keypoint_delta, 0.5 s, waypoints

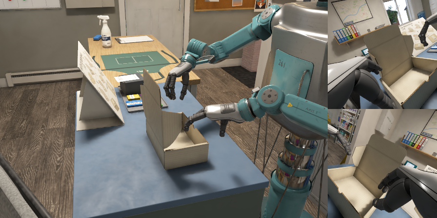R 51 432 967, -5 91 -41, -79 -28 -54, 27, tips 15 26 124, 21 68 126, 4 68 125. L 126 444 740, -32 88 35, 95 31 7, 96, tips 15 12 123, 21 -106 124, 4 -106 125. Base. Camera 1430, 0 45 89, 100 0 0

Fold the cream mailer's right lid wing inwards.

R459512574505467434485462457t500498500i500501500m500501500 L497489518514506463520518494t500500499i500499499m500500500
